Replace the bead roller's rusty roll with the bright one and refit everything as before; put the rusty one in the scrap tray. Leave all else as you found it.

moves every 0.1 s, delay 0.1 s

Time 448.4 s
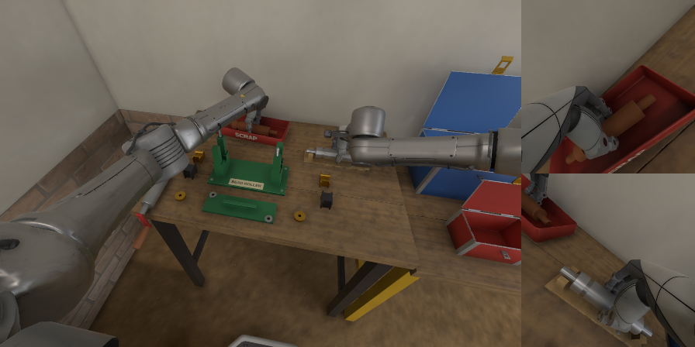C548 R565636395500600500516500599026t515529634i526571636m507571635r489572632e616555305 L491637436491599490467488407028t515473634i526429635m507428635r489428632e444582338 E509547

R498465499t504539483 Lt500500499i500499500m500499500r500499500
R495448497t504539483 L498498497t500499500
R490442496t504539483e497467502 L498497497t500499500i500498500m500499500r500498500
R483443495t504539483e493467504 Lt500499500i500498500m500498500
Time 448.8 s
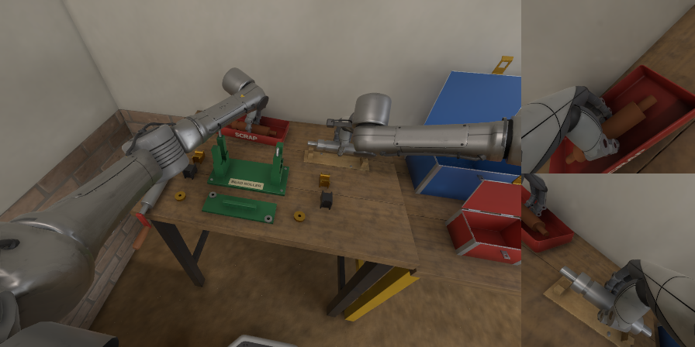C548 R564624395500600500516500599026t515529634i526571636m507572635r489572632e617548304 L490637436491599490467488407032t514476634i526429635m507427635r489427632e444582338 E509547

R475449494t504539484e489472506 L499493498t500501499i500496500m500496500r500496500
R467454492t504539484e483477510 L499483498t499504499i500493500m500493500r500494500
R460460490t504539483e479479512 L499471498t499506499i499491500m500492500r500492500e498485505
R454467488t504539483e474482515 L499462497t499504500i499494500
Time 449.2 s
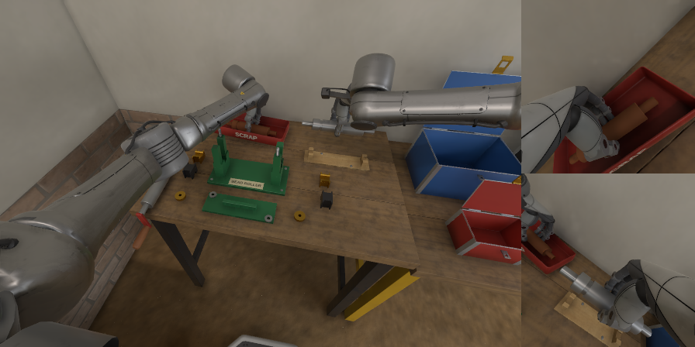C548 R554604393500600500516500599026t515529634i526571636m507572635r489572632e614536305 L490634436491599490467488407038t514478634i526424635m507423635r489423632e443581338 E509547

R451473487t504539483e471486516 L496462494500503499500t500499501i499500500m499500500r500499500
R450479487t504539484e470490516 L487474487500510498500t500497501i500502500
R449484487t504539484e466493517 L478487480500518497500
R448487487t504539484r500492497e463494517 L472495474501523496500t500498500m500501500
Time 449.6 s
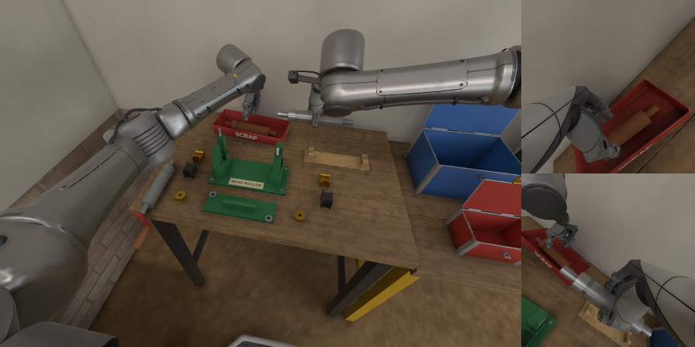C548 R534594388500600500516500599026t515529634i526571636m507572635r489572632e604529311 L488620434491599491460488409044t514480634i525420635m506419635r489418632e435576340 E509547

R447490486t504539484e462496516 L469498471501525496500
R448492486t504539484e460498515 L468499471500526496500r500501499
R449494486t504539484r500493498e458500514 L469499471500527495500
R450496486t504539484e458501512 L470500471500527495500
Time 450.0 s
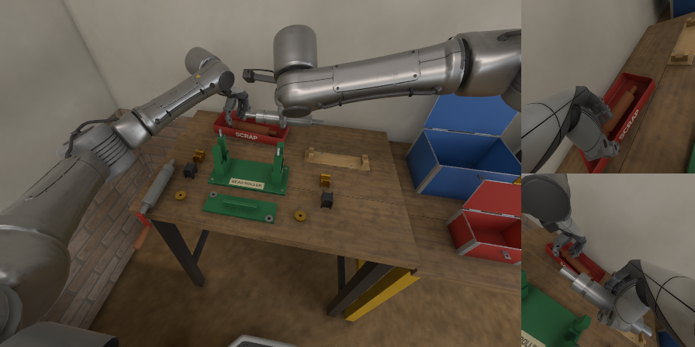C548 R512591383500600500516500599026t515529634i526571636m507572635r489572631e588527318 L476619423494600496430493429042t514479634i525420635m506420635r489419632e414580334 E509547

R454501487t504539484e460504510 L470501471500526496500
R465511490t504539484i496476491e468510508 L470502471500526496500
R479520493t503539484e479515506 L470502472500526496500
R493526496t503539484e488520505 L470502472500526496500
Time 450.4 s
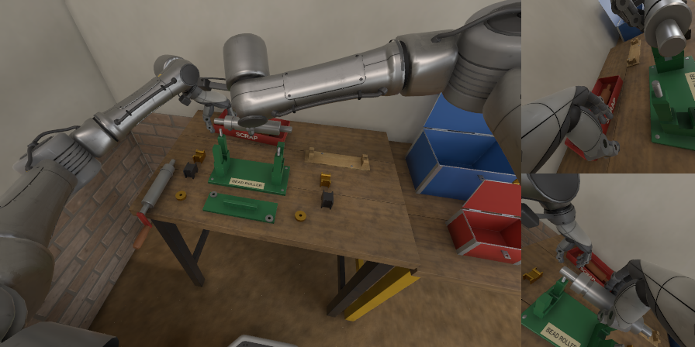C548 R492594378501600500516500599026t515529634i525571636m507572635r489572632e572529323 L464620411499600499408499462042t514478634i525420635m506420635r489420631e399581328 E509547

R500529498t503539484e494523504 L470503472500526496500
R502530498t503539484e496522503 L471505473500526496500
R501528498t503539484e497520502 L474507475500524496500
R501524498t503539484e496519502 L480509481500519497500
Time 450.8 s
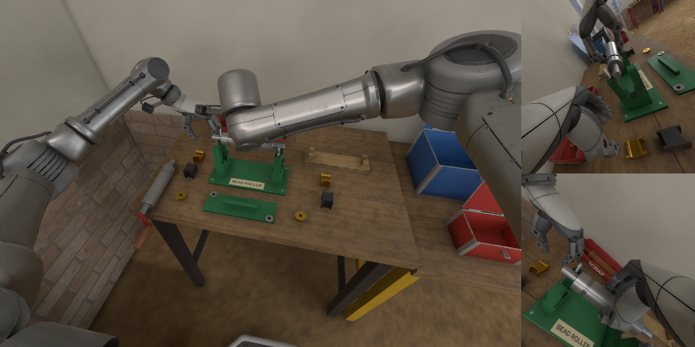C548 R490609378500600499516500599027t515529634i524571636m507572635r489572632e569538324 L451622400505600500400505500042t514478634i525420635m506420635r489420631e391581322 E509547

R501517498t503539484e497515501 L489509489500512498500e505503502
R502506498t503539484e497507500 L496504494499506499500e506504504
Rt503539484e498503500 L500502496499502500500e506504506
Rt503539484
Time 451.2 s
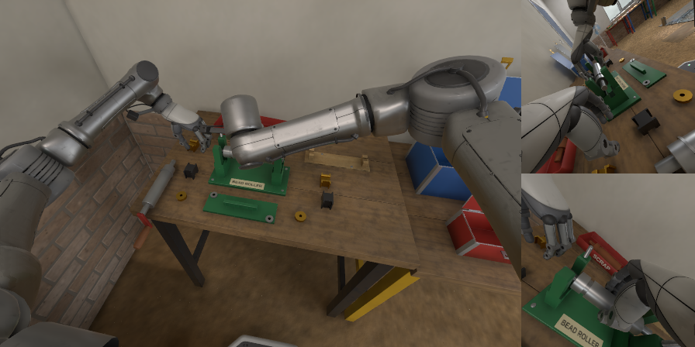C548 R490619378500600499516500599027t515529634i524572636m507572635r489572632e569545325 L445626395508600499402508519042t514478634i525420635m506420635r489420631e390583321 E509547

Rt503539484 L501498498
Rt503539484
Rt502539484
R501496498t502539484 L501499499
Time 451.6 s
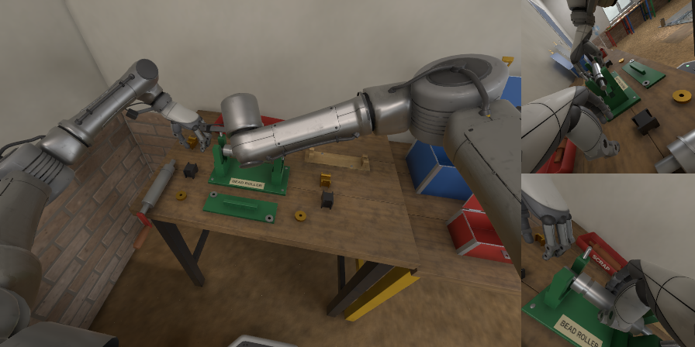C548 R490618378500600500516500599027t515529634i524571636m507572635r489572632e569544325 L445626395508600499402508520042t514478634i525420635m506420635r489420631e390582321 E509547

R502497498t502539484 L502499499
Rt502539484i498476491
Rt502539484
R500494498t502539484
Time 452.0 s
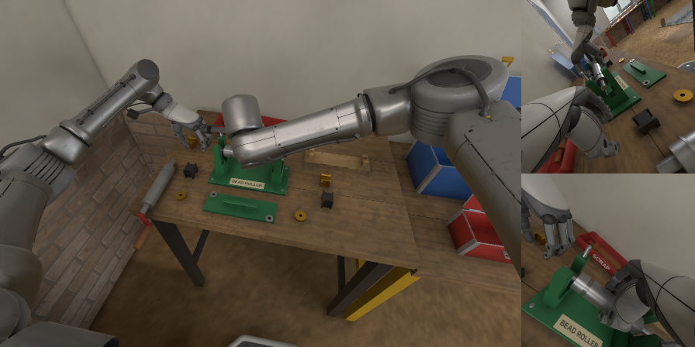C548 R490619378500600500516500599027t515529634i524571636m507572635r489572632e569545325 L445626395508600498402508520042t514478634i525420635m506420635r489420631e390582322 E509547

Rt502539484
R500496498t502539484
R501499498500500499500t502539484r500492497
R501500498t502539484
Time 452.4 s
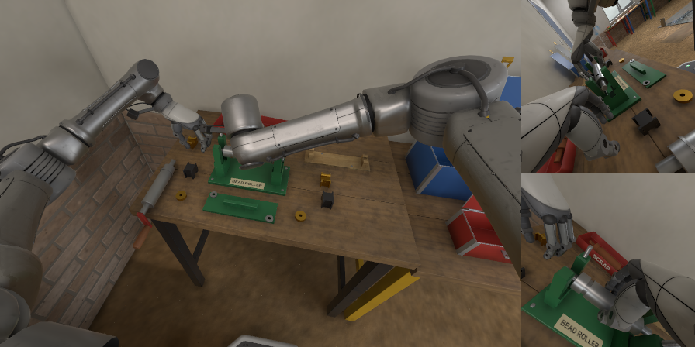C548 R490619377500600500516500599026t515529634i525571636m507572635r489572632e569545325 L445626395508600498402508520042t514478634i525420635m506420635r489420631e390582322 E509547

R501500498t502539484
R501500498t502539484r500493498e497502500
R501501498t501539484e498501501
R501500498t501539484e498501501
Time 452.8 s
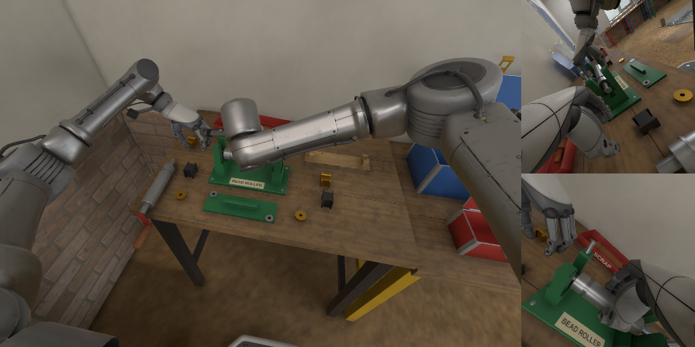C548 R490621377501600499516500599026t515529634i525571636m507571635r488572631e568545325 L445625395508600498402508520042t514478634i525420635m506420635r489420631e390582322 E509547

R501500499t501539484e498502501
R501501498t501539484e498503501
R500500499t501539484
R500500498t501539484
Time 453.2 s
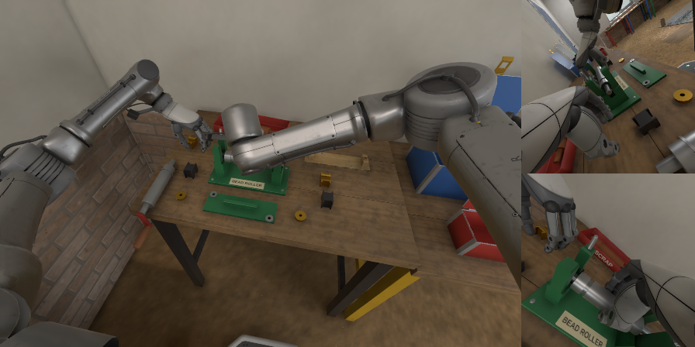C548 R490624377501600499516500599026t515529634i525571636m507571635r488572631e568547325 L445626395508600498402508520042t514478634i525420635m506420635r489420631e390582322 E509547

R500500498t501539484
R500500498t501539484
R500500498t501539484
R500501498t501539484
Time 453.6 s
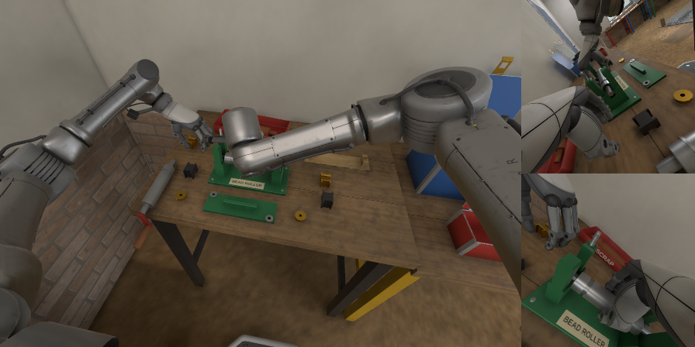C548 R490626377501600499516500599026t515529634i525571636m507572635r488572631e568549325 L445626395508600499402508520042t514478634i525420635m506420635r489420631e390582322 E509547

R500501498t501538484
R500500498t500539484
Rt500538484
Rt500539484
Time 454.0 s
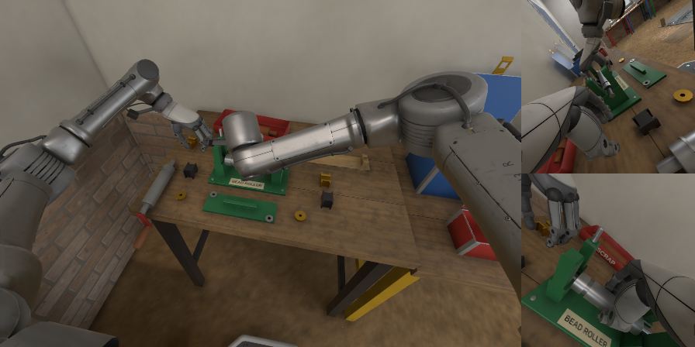C548 R490628377501600500516500599026t515529634i525571636m507571635r488572631e567550325 L445626395508600499402508520042t514478634i525420635m506420635r489420631e390582322 E509547

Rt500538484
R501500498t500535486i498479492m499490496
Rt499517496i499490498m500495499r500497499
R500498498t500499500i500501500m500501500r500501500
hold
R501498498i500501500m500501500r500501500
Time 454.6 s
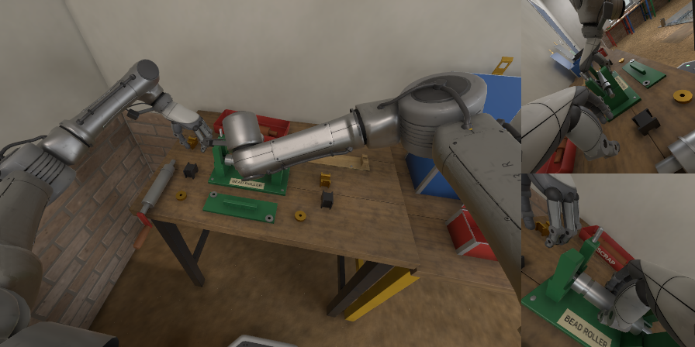C548 R490628378501600500516500599028t515528634i525572636m507572636r488573632e567550325 L445626395508600499402508520042t514478634i525420635m506420635r489420631e390582322 E509547

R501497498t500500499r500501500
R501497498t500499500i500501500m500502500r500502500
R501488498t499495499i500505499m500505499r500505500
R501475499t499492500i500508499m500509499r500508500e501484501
